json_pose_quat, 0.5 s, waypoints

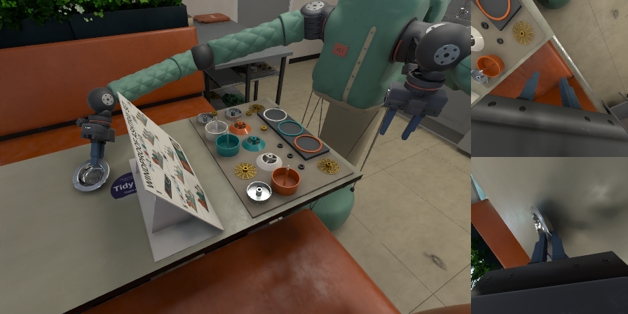R 1123 -305 797, 51 48 -71, -52 -48 -70, 10. L 509 334 986, 0 0 -100, -41 91 0, 41. Base. Camera 1152 432 1351, -49 -55 -68, -75 66 1
{"right": {"position": [1.123, -0.305, 0.797], "rotation": [0.349, -0.847, 0.372, -0.150], "gripper": 0.010}, "left": {"position": [0.509, 0.334, 0.986], "rotation": [0.000, 0.212, -0.977, 0.000], "gripper": 0.041}, "base": [0.000, 0.000, 0.000]}

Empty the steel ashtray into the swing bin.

{"right": {"position": [1.127, -0.301, 0.834], "rotation": [0.464, -0.791, 0.347, -0.199], "gripper": 0.006}, "left": {"position": [0.510, 0.334, 0.985]}, "base": [0.000, 0.000, -0.001]}
